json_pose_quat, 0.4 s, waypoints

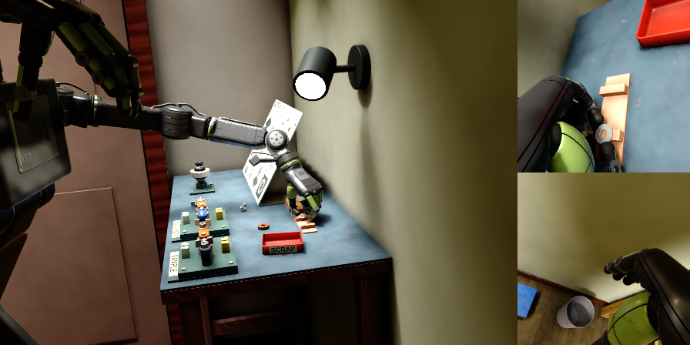R 442 -488 416, -1 0 -100, 100 0 -1, 96, tips 15 -12 123, 21 106 124, 4 106 125, -13 107 122, -28 104 102. L 671 221 8, 0 -1 -100, -68 73 0, 12, tips 17 -28 106, 17 -66 108, 7 -43 74, -10 -40 67, -21 -39 59. Base. Camera 663 -946 459, -8 96 -26, 99 7 -8
{"right": {"position": [0.442, -0.488, 0.416], "rotation": [0.004, -0.707, -0.707, 0.004], "gripper": 0.096, "thumb": [0.015, -0.012, 0.123], "index": [0.021, 0.106, 0.124], "middle": [0.004, 0.106, 0.125], "ring": [-0.013, 0.107, 0.122], "little": [-0.028, 0.104, 0.102]}, "left": {"position": [0.671, 0.221, 0.008], "rotation": [0.004, 0.368, -0.930, 0.003], "gripper": 0.012, "thumb": [0.017, -0.028, 0.106], "index": [0.017, -0.066, 0.108], "middle": [0.007, -0.043, 0.074], "ring": [-0.010, -0.040, 0.067], "little": [-0.021, -0.039, 0.059]}, "base": [0.000, 0.000, 0.000]}

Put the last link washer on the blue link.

{"right": {"rotation": [0.001, -0.707, -0.707, 0.001]}, "left": {"rotation": [0.001, 0.370, -0.929, 0.002], "gripper": 0.006, "thumb": [0.017, -0.030, 0.106], "index": [0.018, -0.062, 0.107], "middle": [0.006, -0.043, 0.073], "ring": [-0.010, -0.040, 0.066]}}
